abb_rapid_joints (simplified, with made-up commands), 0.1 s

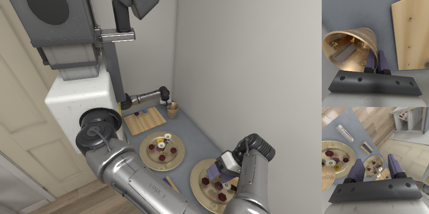R joints 94 58 -103 103 -65 105 -38, 413 -332 409, -58 2 -82, -81 11 58, 60. L joints 3 23 8 88 26 -86 69, 438 435 81, 15 -4 -99, -96 23 -16, 9. Torso joints 670. Base. Camera 151 -542 975, 17 73 -66, 97 -23 0
T_ROB_R: MoveAbsJ [93.7,58.4,-102.6,102.9,-64.6,104.9,-38.0], v10, fine, tool0;
T_ROB_R: g_MoveTo 60.3;
T_ROB_L: MoveAbsJ [3.0,23.2,7.7,88.0,26.2,-85.7,68.8], v10, fine, tool0;
T_ROB_L: g_MoveTo 8.9;
Set_torso [670.0];
Set_base [0.0,0.0,0.0];

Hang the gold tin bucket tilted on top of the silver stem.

T_ROB_L: g_MoveTo 0.0;
Set_base [0.1,0.1,0.0];
